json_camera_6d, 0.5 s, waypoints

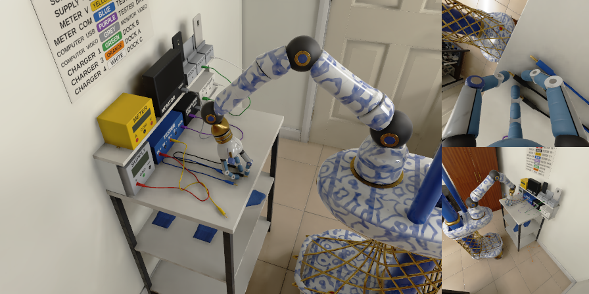R 70 87 1249, 39 77 50, -83 6 55, 25, tips 0 -20 146, 18 11 147, -18 10 147. Base. Camera 1749, -4 -74 -67
{"arm": {"position": [0.070, 0.087, 1.249], "rotation": [-0.393, 0.633, -0.667, -0.834, 0.060, 0.549], "gripper": 0.025, "thumb": [0.000, -0.020, 0.146], "index": [0.018, 0.011, 0.147], "middle": [-0.018, 0.010, 0.147]}, "base": [0.000, 0.000, 0.000]}

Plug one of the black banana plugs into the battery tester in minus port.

{"arm": {"position": [0.075, 0.094, 1.253], "rotation": [-0.398, 0.631, -0.666, -0.837, 0.048, 0.545], "gripper": 0.022, "thumb": [0.000, -0.018, 0.146], "index": [0.016, 0.009, 0.147], "middle": [-0.016, 0.010, 0.147]}, "base": [0.000, 0.000, 0.000]}
